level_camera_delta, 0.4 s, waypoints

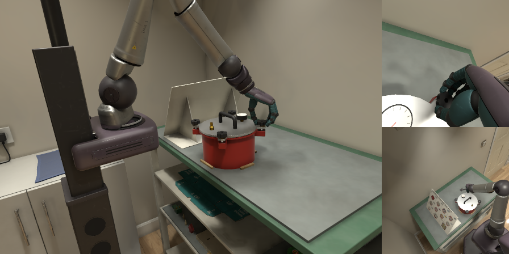R 233 315 899, -1 100 0, 100 1 -6, 23, tips 16 27 124, 22 65 125, 4 65 125, -12 60 122, -28 62 109. Base. Camera 471, -3 33 94, 100 8 0

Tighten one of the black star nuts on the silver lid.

R502498498500571499483t503536484i499478493m501484494r500498500l501498500 B500500500
